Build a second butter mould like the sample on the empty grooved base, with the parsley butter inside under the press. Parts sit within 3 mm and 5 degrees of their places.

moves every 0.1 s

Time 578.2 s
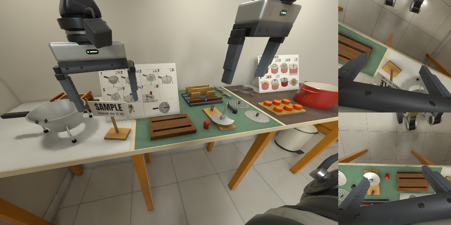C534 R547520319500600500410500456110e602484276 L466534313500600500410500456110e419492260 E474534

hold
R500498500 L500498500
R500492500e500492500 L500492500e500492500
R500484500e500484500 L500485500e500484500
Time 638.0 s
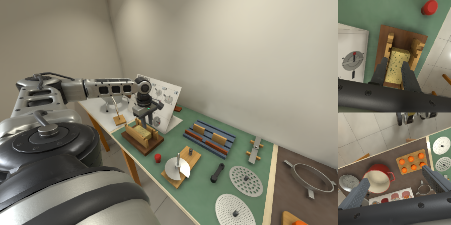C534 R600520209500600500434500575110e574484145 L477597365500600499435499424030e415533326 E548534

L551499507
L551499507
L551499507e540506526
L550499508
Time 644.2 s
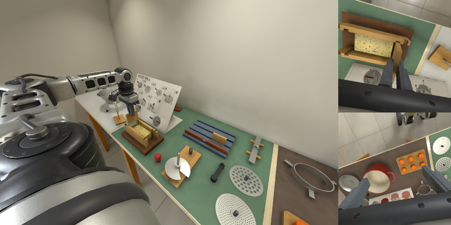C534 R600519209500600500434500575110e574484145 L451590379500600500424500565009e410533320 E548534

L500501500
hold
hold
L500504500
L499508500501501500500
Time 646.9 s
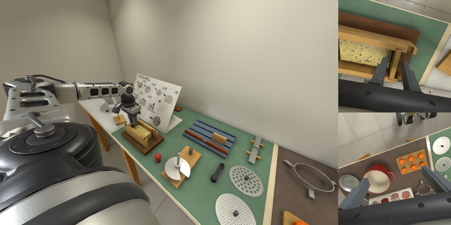C534 R600519209500600500434500575110e574484145 L452604379501600501425500566030e411532322 E548534

L524473496500509501500
L539484493500515501500
L550494491500519500500
L552498491499520500500
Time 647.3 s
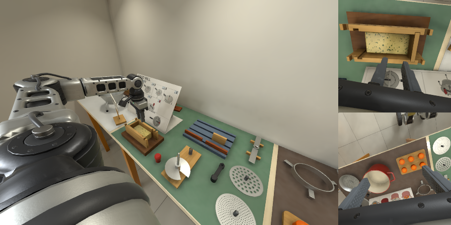C534 R600519209500600500434500575110e574484145 L466596377500600501439499579030e415533326 E548534

L552499491499520500500
L552499491500520500500e528502522
L552500491500520500500e530500522
L553499491500520500500e533500521
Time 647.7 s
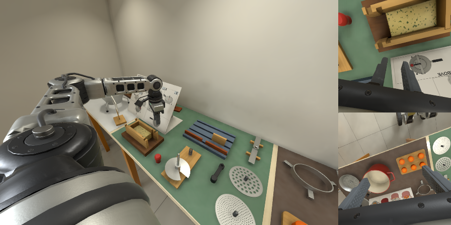C534 R600521209500600500433500575110e574485145 L489597373500600500465500594030e427535336 E548534

L552500491500520500500e536501520
L552499491500520499500e539500519
L552499491500520499500
L552498491500520500500
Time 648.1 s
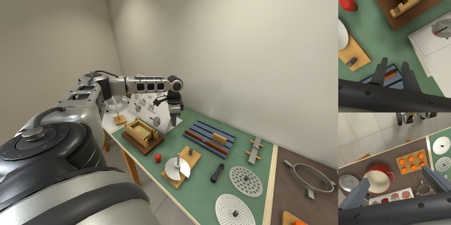C534 R600520209500600500434500575110e574485145 L511596369500600500495500600030e444535343 E548534

L552499491500520500500
L552499491500520500500
L551499491500520500500
L551499491500520500500
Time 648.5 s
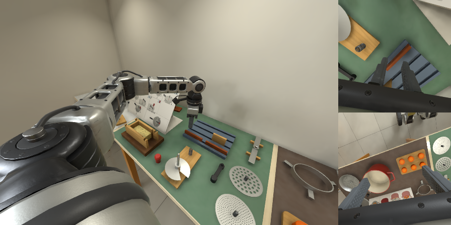C534 R600520209500600500434500575110e574484145 L533596365500600500525500597030e464536347 E548534

L552500491500520499500
L552499491500520499500e551497495
L550499491501519500500e549496491
L546498492501517499500
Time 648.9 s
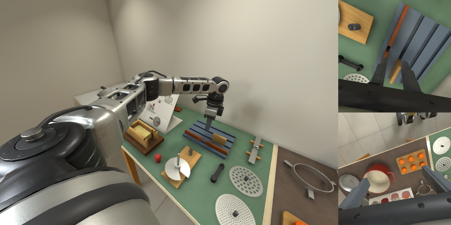C534 R600520209500600500434500575110e574484145 L555595361500600500552500586030e485535344 E548534

L537500493500514499500
L526500496500510500500
L515500498501506500500
L507500499
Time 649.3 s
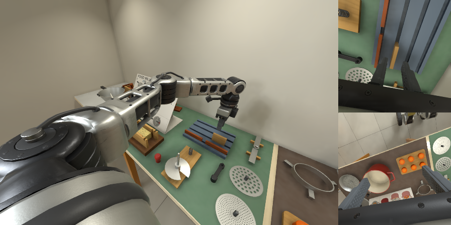C534 R600520209500600500434500575110e574484145 L567595358500600500565500576030e498536340 E548534

hold
L500500500
hold
L500503499
L502509498
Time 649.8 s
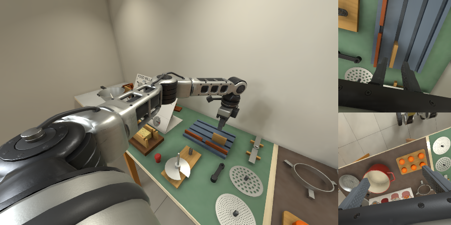C534 R600520209500600500434500575110e574484145 L568595358500600500565500576030e498536340 E548534

L503517497
L504524496
L503527497
L502525499
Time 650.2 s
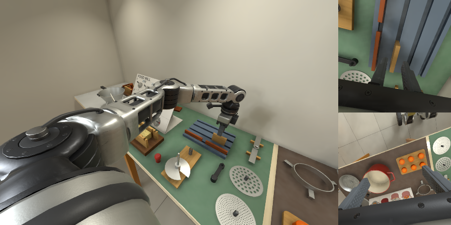C534 R600520209500600500434500575110e574484145 L569604357500600500565500576030e500541339 E548534

L501521500
L500517500
L500512500
L500506500
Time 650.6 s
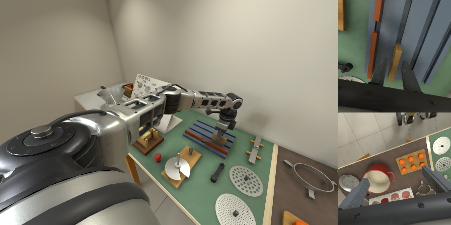C534 R600520209500600500434500575110e574484145 L569612357500600500565500576030e501545338 E548534

hold
hold
hold
L500499500500500500470
hold
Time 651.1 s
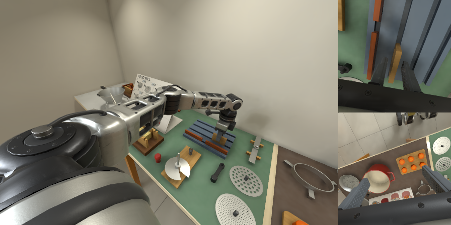C534 R600520209500600500434500575110e574484145 L569612357500600500565500576021e501545338 E548534

hold
hold
L500496500
L500489500
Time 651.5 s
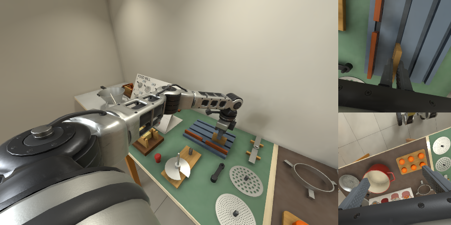C534 R600520209500600500434500575110e574484145 L569611357500600500565500576009e501544338 E548534

L499479500
L497468500500499500500e494482505
L490461500499495500500e486478508
L481458500499490500500e476478511
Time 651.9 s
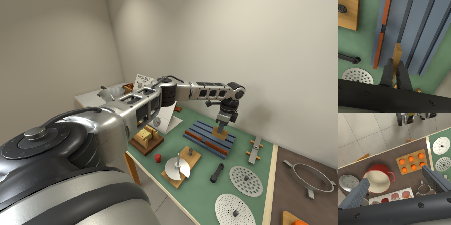C534 R600520209500600500433500575110e574485145 L566598357500600500561500579009e497539340 E548534

L470463501500485500500
L459473501500481501500
L452484501499478501500
L449493501499476500500
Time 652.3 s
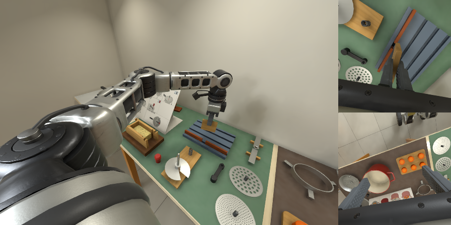C534 R600520209500600500434500575110e574484145 L549587357500600500536500593009e480533346 E548534

L448498500499475500500
L448501500499475501500
L448501501499475501500
L448501501500475501500e451499493
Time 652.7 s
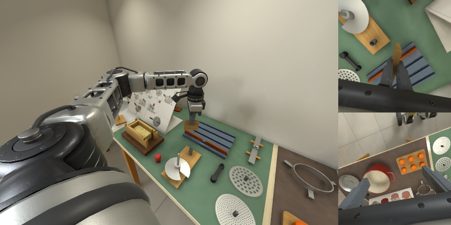C534 R600520209500600500434500575110e574484145 L527587358500600500500500600009e458533346 E548534

L448501500500475500500e451496489
L448500500500475500500e451498486
L448500501499476500500
L449500501499476501500
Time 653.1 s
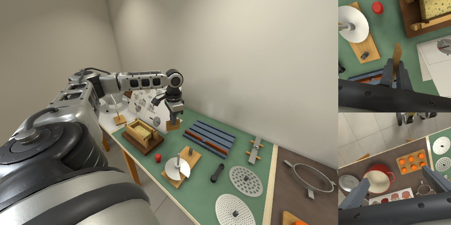C534 R600520209500600500434500575110e574485145 L504587358500600500464500593009e437533341 E548534

L449500501499475501500
L449500501500475500500
L451501500500477500500
L455503500500479501500
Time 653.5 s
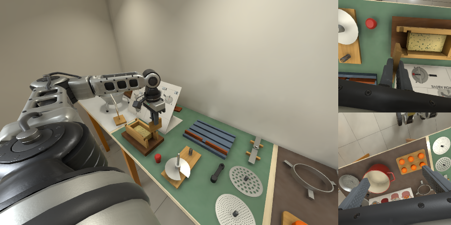C534 R600520209500600500434500575110e574485145 L483588358500600500433500575009e419534330 E548534

L465506501500484501500
L479509501500490500500
L490509500500495500500
L497505500
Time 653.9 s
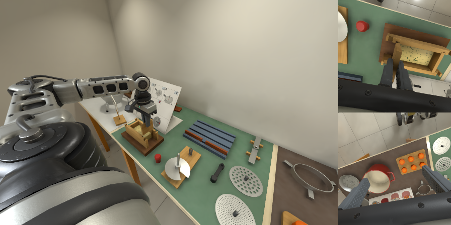C534 R600520209500600500434500575110e574484145 L475591359500600500424500565009e412534323 E548534

hold
hold
L500500500
L500502500
L500506500
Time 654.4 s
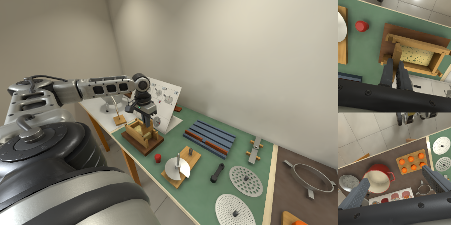C534 R600520209500600500434500575110e574484145 L475592359500600500424500565009e412534323 E548534

L499509500
L499509500
L500510500
L500514500
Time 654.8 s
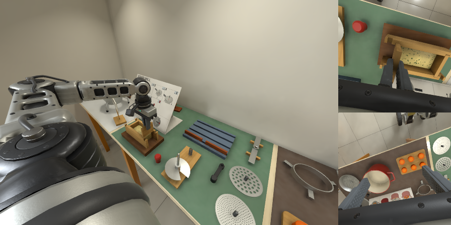C534 R600520209500600500434500575110e574484145 L475596359500600500424500565009e412534323 E548534

L500518500
L500521500
L500521500
L500519500
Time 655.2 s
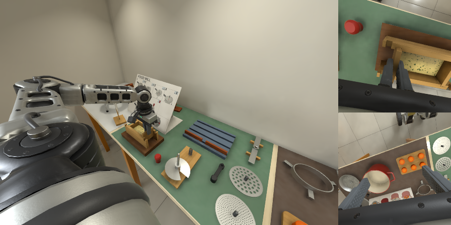C534 R600520209500600500434500575110e574484145 L475605359500600500424500565009e413534324 E548534

L500515500
L500512500
L500507500
hold
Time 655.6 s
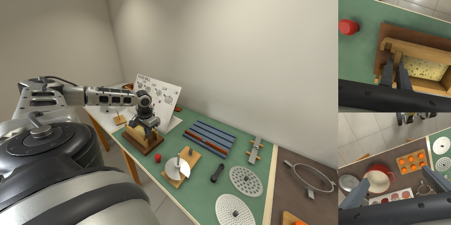C534 R600520209500600500434500575110e574484145 L475609359500600500424500565009e414534325 E548534

L500501500
hold
hold
L500501500500500500521
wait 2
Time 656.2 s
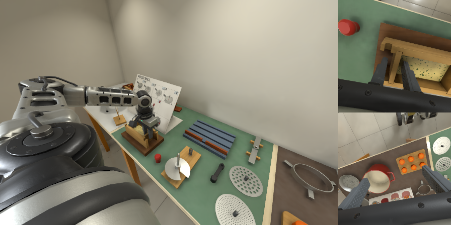C534 R600520209500600500434500575110e574484145 L475609359500600500424500565030e414534325 E548534

hold
L500496500
L500489500
L504480500500503500500
L513471499500507499500
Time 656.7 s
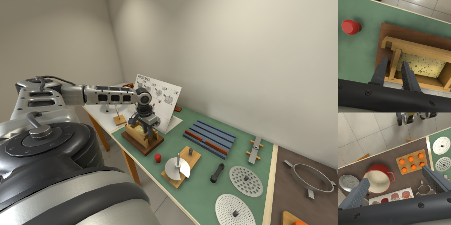C534 R600520209500600500434500575110e574484145 L475605359500600500425500566030e414534325 E548534

L526474497500514500500
L540487495500521500500
L550497494500526500500
L553501494500528500500
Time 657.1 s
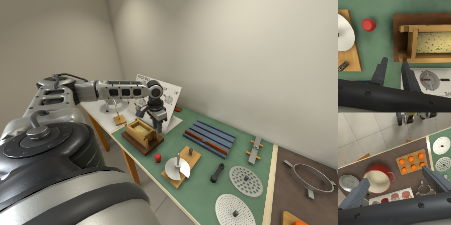C534 R600520209500600500434500575110e574484145 L491598357500600500447500585030e423535333 E548534

L553501494500528500500e543500527
L552501495500528500500e546499524
L553501495500528500500e547499520
L552501494500528500500e548502516
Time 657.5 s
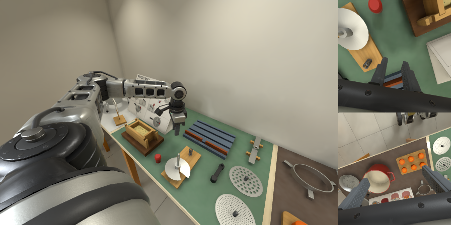C534 R600520209500600500434500575110e574485145 L513598354500600500486500599030e443535343 E548534

L552501494500527500500e549499513
L552502494500527500500e549501508
L553501494500528499500e550501505
L553501494500528499500
